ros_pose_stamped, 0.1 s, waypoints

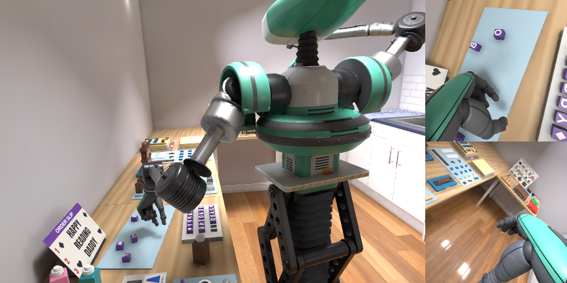R 414 -241 526, 0 0 -100, 100 0 0, 96, tips 15 -12 123, 21 106 124, 4 106 125, -13 107 122, -28 104 102. L 239 453 64, -34 -24 -91, -75 -52 42, 19, tips 15 -23 124, 15 -71 125, 7 -44 74, -10 -40 66, -21 -39 59. Base. Camera -696 509 606, 93 -28 -25, -30 -95 -5
right_pose: {position: {x: 0.4139, y: -0.2409, z: 0.5258}, orientation: {x: -0.707, y: -0.707, z: 0.000, w: 0.001}}
right_gripper: {position: 0.0960}
right_thumb: {thumb_x: 0.0149, thumb_y: -0.0120, thumb_z: 0.1231}
right_index: {index_x: 0.0211, index_y: 0.1056, index_z: 0.1242}
right_middle: {middle_x: 0.0039, middle_y: 0.1063, middle_z: 0.1253}
right_ring: {ring_x: -0.0126, ring_y: 0.1067, ring_z: 0.1216}
right_little: {little_x: -0.0282, little_y: 0.1043, little_z: 0.1022}
left_pose: {position: {x: 0.2391, y: 0.4531, z: 0.0642}, orientation: {x: 0.867, y: -0.451, z: -0.096, w: 0.191}}
left_gripper: {position: 0.0191}
left_thumb: {thumb_x: 0.0146, thumb_y: -0.0231, thumb_z: 0.1241}
left_index: {index_x: 0.0151, index_y: -0.0706, index_z: 0.1251}
left_middle: {middle_x: 0.0067, middle_y: -0.0439, middle_z: 0.0740}
left_ring: {ring_x: -0.0097, ring_y: -0.0402, ring_z: 0.0658}
left_little: {little_x: -0.0214, little_y: -0.0391, little_z: 0.0592}
base: {forward: 0.0000, left: 0.0000, turn_left: 0.000}

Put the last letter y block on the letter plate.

right_pose: {position: {x: 0.4135, y: -0.2410, z: 0.5259}, orientation: {x: -0.707, y: -0.707, z: 0.000, w: 0.000}}
left_pose: {position: {x: 0.2395, y: 0.5262, z: 0.0621}, orientation: {x: 0.814, y: -0.577, z: -0.040, w: 0.061}}
left_gripper: {position: 0.0203}
left_thumb: {thumb_x: 0.0147, thumb_y: -0.0222, thumb_z: 0.1240}
left_index: {index_x: 0.0150, index_y: -0.0696, index_z: 0.1248}
left_middle: {middle_x: 0.0066, middle_y: -0.0440, middle_z: 0.0742}
left_ring: {ring_x: -0.0097, ring_y: -0.0395, ring_z: 0.0653}
left_little: {little_x: -0.0212, little_y: -0.0390, little_z: 0.0588}
base: {forward: 0.0001, left: 0.0000, turn_left: -0.001}
